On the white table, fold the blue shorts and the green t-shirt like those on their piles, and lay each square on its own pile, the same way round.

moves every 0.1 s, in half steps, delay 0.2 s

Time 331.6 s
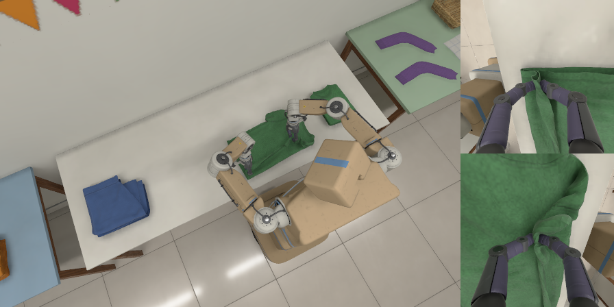C571 R583870399512596474542471414003t500488643i500508643e617774394 L518870349512596475459528587003t500512643i500493643e484773329

R503496500506500502500t500497500i500506500 L500496500506500502500t500503500i500494500e500492503
L501496498505500504500
R501496498503500503500i500499500 L501496498503500503500t500499500
R501496498505500504500 L501496498504500501500
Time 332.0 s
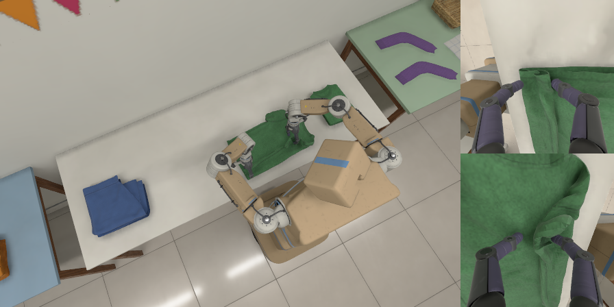C571 R583870399511597478542476413048t500467646i500532647e619773396 L517870350511597478458524588047t500532646i500468647e483772328

R501496498506500502500 L503496500506500502500
R501496498506500502500 L503496500506500502500
L500496500504500501500
R503496500504500501500 L500496500504500501500
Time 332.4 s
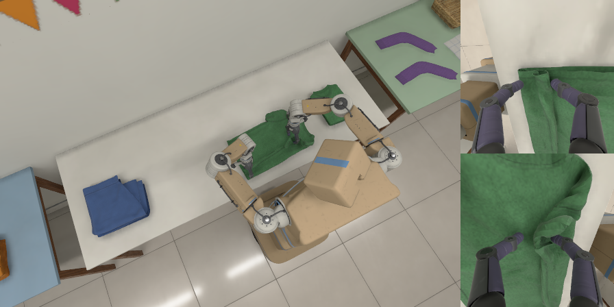C571 R582869399509598481543479412046t500468646i500531647e621772397 L517870350509598481458521588046t500532646i500469646e483771328

hold
hold
hold
hold
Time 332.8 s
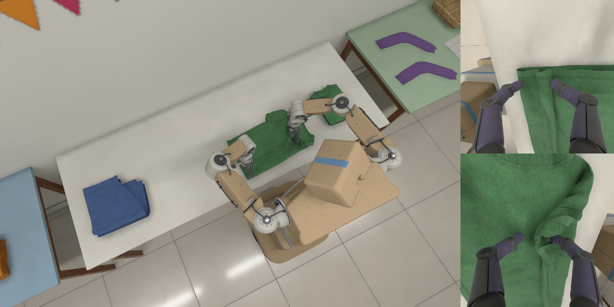C571 R582869400508598484543482411046t500468646i500531647e622772397 L517870350508598484458518589046t500532646i500469646e482771327

R501498508503500503500 L499490502503500503500
R500498518506500505500 L497484503506500505500
R500498521507502504500 L498480506507500504500
R499496523507502504500 L499480504507498504500
R499496523507500504500 L498480506507498504500
